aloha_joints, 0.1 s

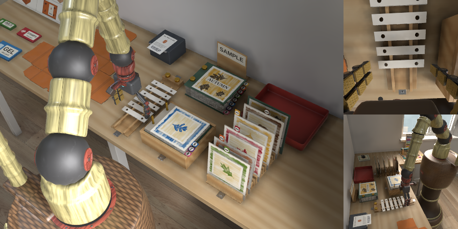R joints -30 56 -6 114 1 15 30, 501 272 826, 0 1 -100, -2 -100 -1, 132. Torso joints 322. Base. Camera -253 -620 2075, 49 45 -75, 61 -79 -8
[-0.520, 0.971, -0.106, 1.996, 0.019, 0.270, 0.519, 1.00, 0.322, 0.000, 0.000, 0.000]

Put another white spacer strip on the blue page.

[-0.520, 0.977, -0.104, 1.992, 0.019, 0.265, 0.520, 1.00, 0.322, 0.000, 0.000, 0.000]
